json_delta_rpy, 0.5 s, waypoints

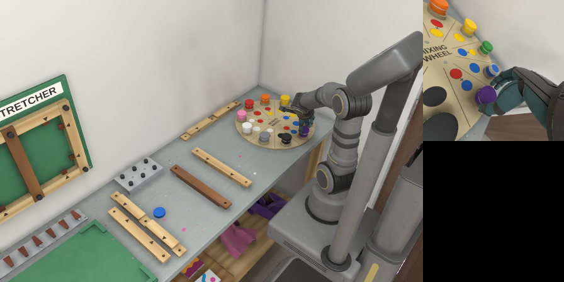R 321 -255 44, 0 0 -100, 8 -100 0, 47, tips 13 10 104, 18 68 105, 3 69 105. Base. Camera -224 878 1019, 52 -55 -65, -74 -68 -1

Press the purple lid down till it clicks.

{"arm": {"position": {"x": -0.5, "y": 13.5, "z": 14.4}, "thumb": {"thumb_x": 0.1, "thumb_y": -0.8, "thumb_z": 0.0}, "index": {"index_x": 0.0, "index_y": 0.3, "index_z": 0.0}, "middle": {"middle_x": 0.0, "middle_y": 0.3, "middle_z": 0.0}}, "base": {"forward": -0.1, "left": -0.1, "turn_left": 0.0}}
